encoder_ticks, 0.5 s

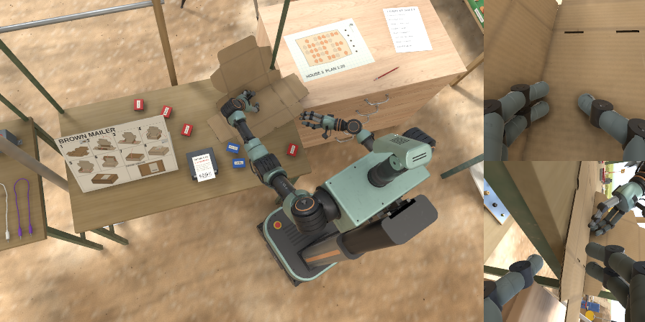R joints -22 11 113 68 -40 -64, 462 -140 18, 72 60 -34, 26 22 94, 44, tips 0 -31 146, 12 30 147, -12 30 147. L joints 45 -6 44 41 -74 -1, 673 11 22, 20 -70 -68, -98 -10 -18, 30, tips 0 23 144, 12 -24 146, -12 -24 146. Torso joints 736. Base. Camera 40 595 1601, 24 -22 -95, -54 -84 6
1797,2174,3335,2820,1587,1321,44,0,-31,146,12,30,147,-12,30,147,2554,1978,2545,2515,1205,2033,30,0,23,144,12,-24,146,-12,-24,146,736,0,0,2048

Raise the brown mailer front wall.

1807,2172,3326,2817,1584,1324,44,0,-31,146,12,30,147,-12,29,147,2555,1977,2522,2508,1226,2018,36,0,29,148,12,-24,147,-12,-24,147,735,0,0,2048
